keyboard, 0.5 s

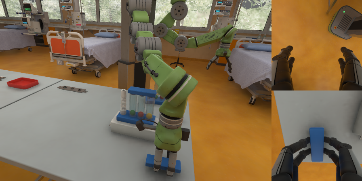R 101 382 319, 0 100 0, 21 0 98, 29, tips 18 -22 146, 18 24 146, -18 24 146, -18 -22 146. L 623 277 1057, 0 100 -1, -92 1 38, 126, tips 18 74 147, 18 -74 147, -18 -74 147, -18 74 147. Base. Camera 415, 2 41 91, 100 -5 0

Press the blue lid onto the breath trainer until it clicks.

R> d2 r103 s1 x15
